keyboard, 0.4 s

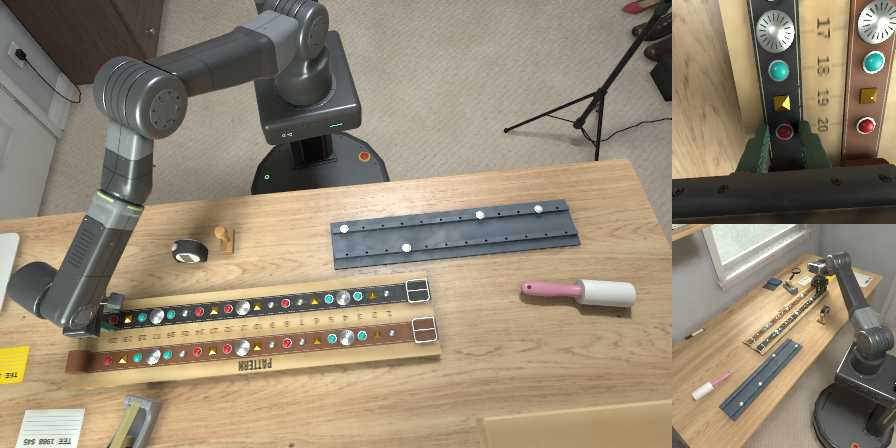R -531 888 210, 0 100 0, 9 0 -100, 31. Base. Camera 928, -5 90 43, 100 5 0

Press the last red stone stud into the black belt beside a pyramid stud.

> r13
